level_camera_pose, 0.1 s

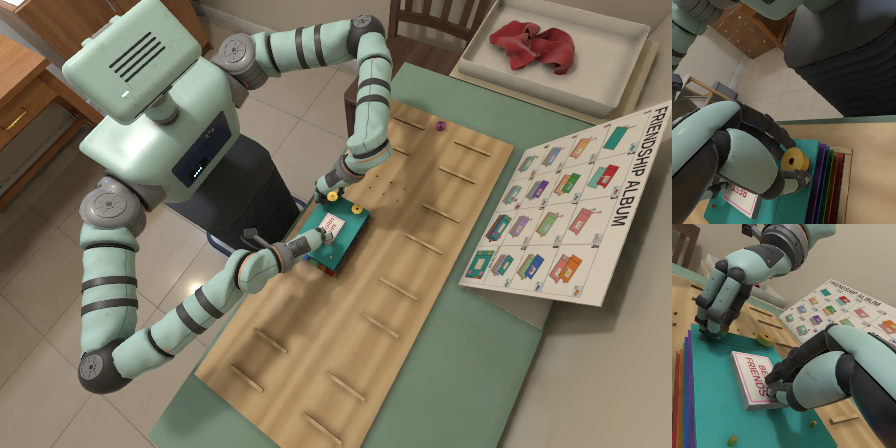R -118 685 239, 26 88 41, 89 -38 25, 0, tips 12 35 104, 19 42 105, 3 40 104. L -96 690 344, -1 100 0, 96 1 27, 22, tips 13 -22 105, 18 -57 105, 3 -55 105. Base. Camera 1551, -12 93 36, 99 13 0
R470671310526588541589462525000t500500500i500500500m500500500 L476673336499600500596501527022t500500500i500500500m500500500 B500500500

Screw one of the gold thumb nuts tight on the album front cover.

R470672310525588541589463525000t500502499i499497499 L476673336500600500576500565025t500501499i500497500m500497500
